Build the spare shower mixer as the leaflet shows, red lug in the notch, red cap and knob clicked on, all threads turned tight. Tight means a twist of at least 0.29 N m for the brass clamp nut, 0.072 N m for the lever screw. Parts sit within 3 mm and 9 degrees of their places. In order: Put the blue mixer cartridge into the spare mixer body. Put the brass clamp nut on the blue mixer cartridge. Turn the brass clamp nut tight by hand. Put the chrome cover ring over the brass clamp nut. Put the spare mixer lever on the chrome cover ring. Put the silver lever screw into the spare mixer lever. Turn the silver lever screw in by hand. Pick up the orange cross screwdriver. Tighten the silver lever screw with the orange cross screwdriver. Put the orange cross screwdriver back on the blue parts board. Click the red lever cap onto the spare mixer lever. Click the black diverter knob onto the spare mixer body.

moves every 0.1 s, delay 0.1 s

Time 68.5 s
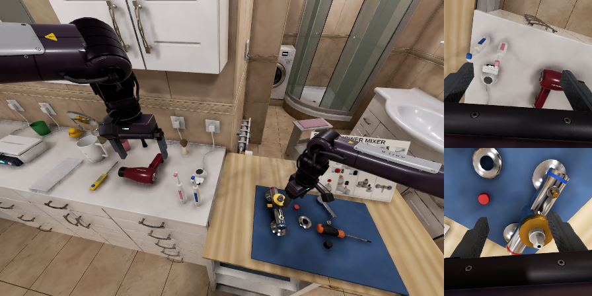C541 R572652340500600500416500446076e614560283 L442587339500600500400500499110e403507275

R531538485500468500500e506507491
R525531488500473500500e504505493
R518522491501480500500e502503497
R510514493501488499500e500502500
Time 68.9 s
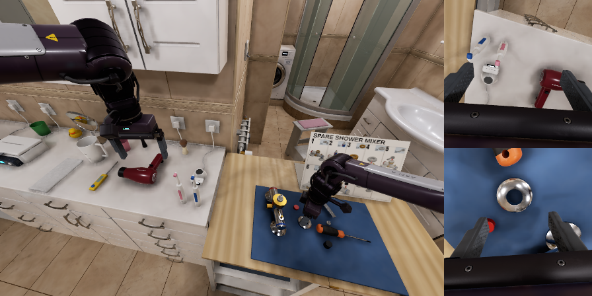C541 R586669334499600500451499413076e617563277 L442587339500600500400500499110e402507275

R504504497e499502501
hold
R499499499500500500500
hold
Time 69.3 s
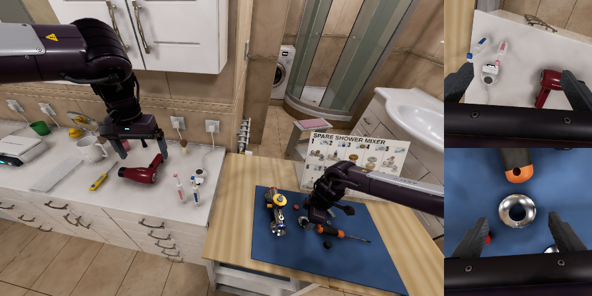C541 R589673333500600500460500408076e618563277 L442587339500600500400500499110e402507275

hold
hold
hold
R499499500
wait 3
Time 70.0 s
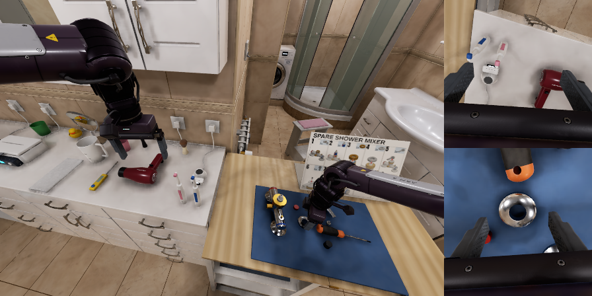C541 R589673333500600500460500408076e618564277 L442587339500600500400500499110e402507275

R500508499
R500516499
R499519499
R499516500
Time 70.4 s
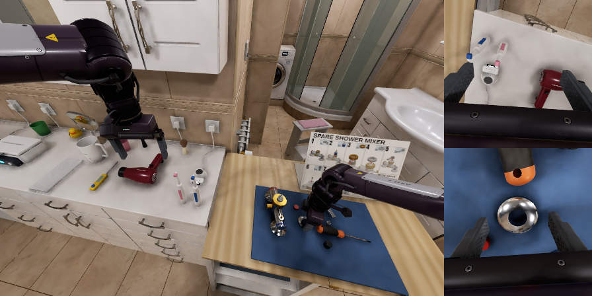C541 R589678333500600500460500408076e617565278 L442587339500600500400500499110e402507275

R499509499
hold
hold
R500499499500500500460
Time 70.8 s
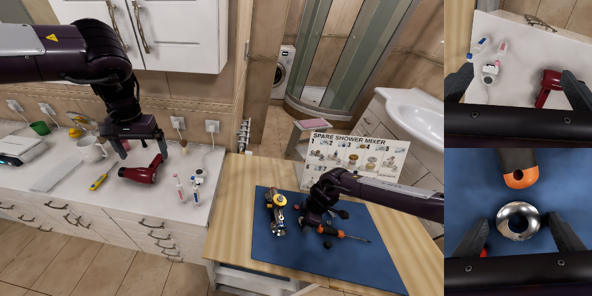C541 R589681333500600500460500408076e616567279 L442587339500600500400500499110e402507275

R500499499500500500460
R499499499500500500460
hold
R499499499500500500460
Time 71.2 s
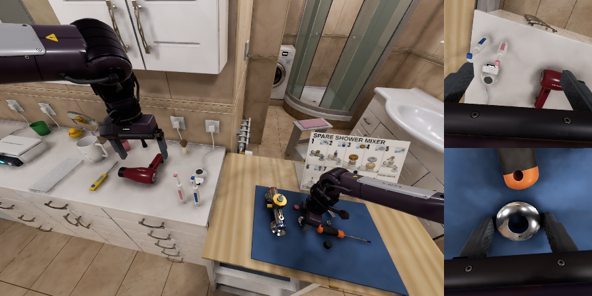C541 R589681333500600500460500408056e616567279 L442587339500600500400500499110e402507275

R499499499500500500490
R499497499500500500490
R498486500501500500490
R495473501
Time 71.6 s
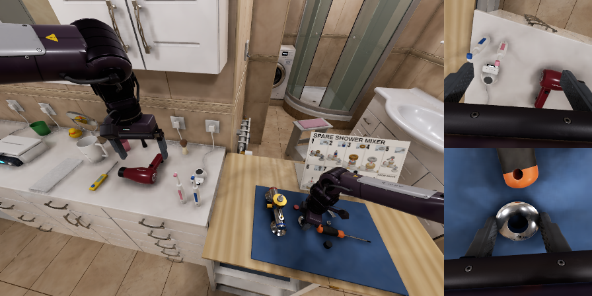C541 R589680333500600500460500408053e616567279 L442587339500600500400500499110e402507275

R488462504
R482454506
R479451508e495484510
R478451509e493483513
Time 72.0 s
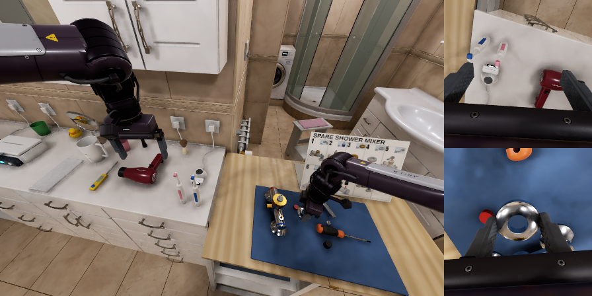C541 R583663336500600501460501408053e617562278 L442587339500600500400500499110e402507275

R475454510e490483515 Le502502503
R471461511e484479520 Le502502502
R465474513e476477527
R463488515e471485530
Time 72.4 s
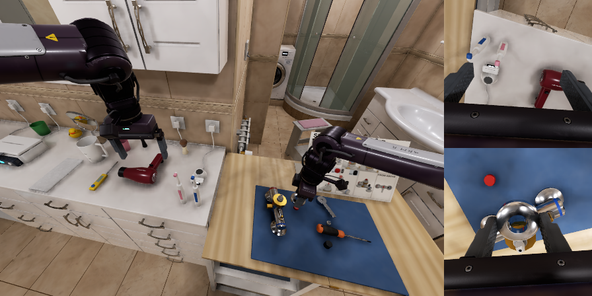C541 R569644342500600501460500408053e611550286 L442587339500600500400500499110e402507275

R470500513
R480508508
R491513502
R498514500
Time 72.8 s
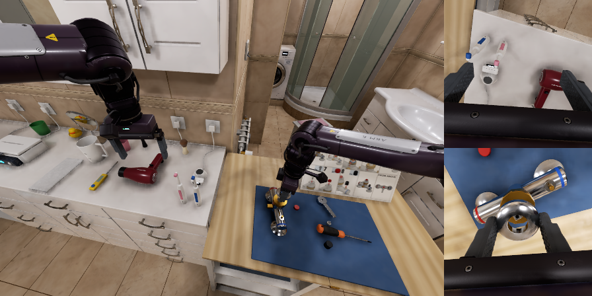C541 R560646346500600500460500408053e605550292 L442587339500600500400500499110e403507275

R501509498500499500500
hold
R500500499500500500500
hold
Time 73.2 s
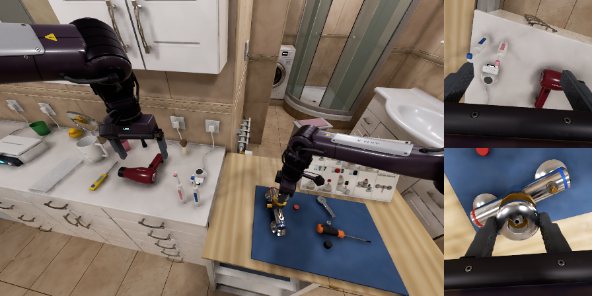C541 R560649346500600500461500408053e604552293 L442587339500600500400500499110e402507275

hold
R500501499
R500503499
R500504499
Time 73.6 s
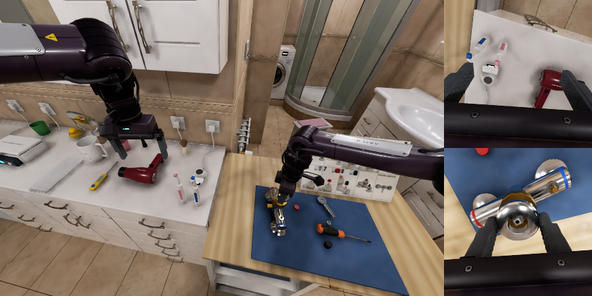C541 R560650346500600500461500408053e604552293 L442587339500600500400500499110e402507275

R499504499
R499504499
R500504499
R500504499
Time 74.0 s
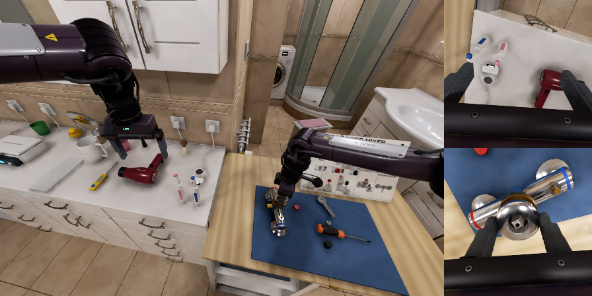C541 R560652346500600500461500408053e604553293 L442587339500600500400500499110e402507275

R500504499
R500504499
R500504499
R500504499
